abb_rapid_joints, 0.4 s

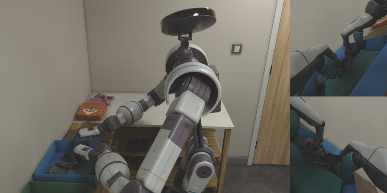R joints 32 42 -57 112 -16 -45 66, 639 -75 867, 48 14 -86, 83 25 50, 0, tips 27 55 151, 30 74 156, 6 68 155. L joints 42 48 -71 115 -13 -41 71, 600 55 865, 42 -20 -88, -80 38 -47, 0, tips 25 -50 152, 31 -70 154, 7 -64 150. Torso joints 560. Base. Camera 134 1260 1815, 7 -91 -41, -100 -7 0
T_ROB_R: MoveAbsJ [31.9,41.8,-56.7,112.5,-15.8,-44.6,65.7], vmax, fine, tool0;
T_ROB_R: g_MoveTo 0.0;
T_ROB_R: Set_thumb [27.0,54.6,150.8];
T_ROB_R: Set_index [30.3,74.2,156.1];
T_ROB_R: Set_middle [6.2,68.4,154.6];
T_ROB_L: MoveAbsJ [42.1,47.8,-71.2,115.4,-13.2,-40.8,71.1], vmax, fine, tool0;
T_ROB_L: g_MoveTo 0.0;
T_ROB_L: Set_thumb [25.4,-50.2,152.2];
T_ROB_L: Set_index [30.6,-70.3,154.0];
T_ROB_L: Set_middle [6.6,-63.8,150.4];
Set_torso [559.9];
Set_base [0.0,0.0,0.0];

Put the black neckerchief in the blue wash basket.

T_ROB_R: MoveAbsJ [31.9,41.9,-56.8,113.0,-15.2,-45.2,65.4], vmax, fine, tool0;
T_ROB_R: Set_thumb [28.3,63.2,147.3];
T_ROB_R: Set_index [29.9,67.7,154.4];
T_ROB_R: Set_middle [6.2,67.8,154.4];
T_ROB_L: MoveAbsJ [42.6,48.0,-71.6,115.9,-12.0,-41.5,70.5], vmax, fine, tool0;
T_ROB_L: Set_thumb [28.4,-63.5,147.2];
T_ROB_L: Set_index [29.7,-61.7,151.3];
T_ROB_L: Set_middle [6.7,-62.4,149.7];
Set_base [0.0,0.1,0.0];
